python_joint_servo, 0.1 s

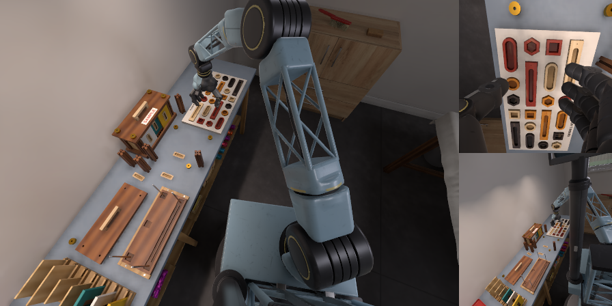R joints -23 54 16 78 -17 50 -32, 731 435 946, 0 0 -100, 24 97 0, 79, tips 0 -52 176, 30 50 178, 0 50 178, -30 50 178. Torso joints 590. Base. Camera 5 213 1723, 48 7 -87, 14 -99 0
arm.servo_j([-0.406, 0.944, 0.283, 1.370, -0.304, 0.867, -0.558])
arm.gripper.move(0.079)
arm.move_thumb(0.000, -0.052, 0.176)
arm.move_index(0.030, 0.050, 0.178)
arm.move_middle(0.000, 0.050, 0.178)
arm.move_ring(-0.030, 0.050, 0.178)
torso.move(0.590)
base.move(0.000, 0.000, 0.000)

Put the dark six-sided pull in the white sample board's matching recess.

finish()
